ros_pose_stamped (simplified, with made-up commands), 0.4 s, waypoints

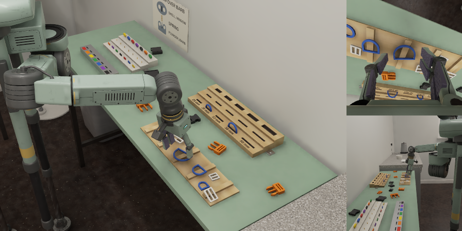R 570 -364 59, 17 12 -98, -58 82 0, 70. Base. Camera 306 -1285 901, 21 77 -60, 97 -26 0
pose: {position: {x: 0.5699, y: -0.3638, z: 0.0589}, orientation: {x: -0.302, y: 0.948, z: 0.031, w: 0.100}}
gripper: {position: 0.0697}
base: {forward: 0.0000, left: 0.0000, turn_left: 0.000}

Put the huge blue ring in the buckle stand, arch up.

pose: {position: {x: 0.5680, y: -0.3654, z: 0.0288}, orientation: {x: -0.301, y: 0.948, z: 0.031, w: 0.100}}
base: {forward: -0.0002, left: -0.0001, turn_left: 0.000}
